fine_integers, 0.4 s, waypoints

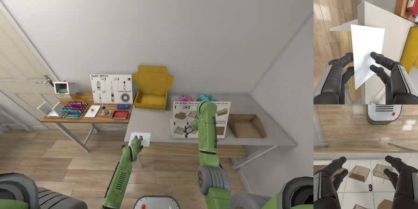R 489 -250 141, 1 0 -100, -1 100 0, 92, tips 19 -54 147, 18 54 147, -18 54 147, -18 -55 147. L 486 140 18, 64 -2 -77, 77 -3 64, 20, tips 19 18 147, 18 -19 147, -18 -20 146, -18 19 147. Base. Camera 114 1 783, 72 1 -70, 1 -100 0
48885,-24979,14061,-216,31358,40,9238,1854,-5403,14677,1842,5436,14671,-1842,5444,14666,-1842,-5456,14655,48604,14018,1756,18466,17797,6478,2040,1851,1762,14677,1842,-1878,14677,-1842,-1952,14642,-1842,1870,14659,0,0,0

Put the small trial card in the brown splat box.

48949,-24987,14034,-216,31357,35,9241,1854,-5418,14675,1842,5361,14672,-1842,5479,14662,-1842,-5548,14670,48632,13982,3736,18473,17795,6483,510,1851,946,14677,1842,-1041,14680,-1842,-1163,14644,-1842,1081,14661,-1,-1,0
